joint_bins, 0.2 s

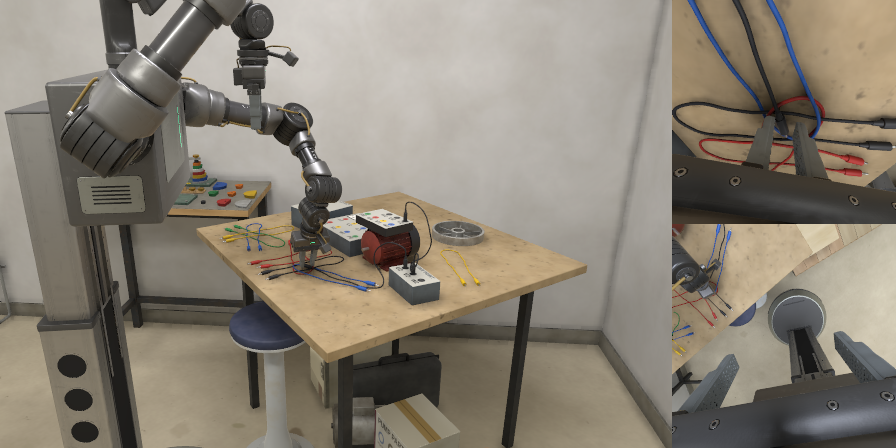R joints 139 -4 -87 109 -69 45 -147, 312 54 524, 0 0 -100, 0 -100 0, 110. L joints 78 30 -127 92 -70 -16 -99, 433 371 28, -9 36 -93, -97 -25 0, 22. Torso joints 848. Base. Camera 366 -1183 709, 10 94 -34, 99 -10 0

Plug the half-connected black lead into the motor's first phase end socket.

128 128 128 128 128 128 128 255 126 127 128 126 129 128 127 52 128 128 128 128
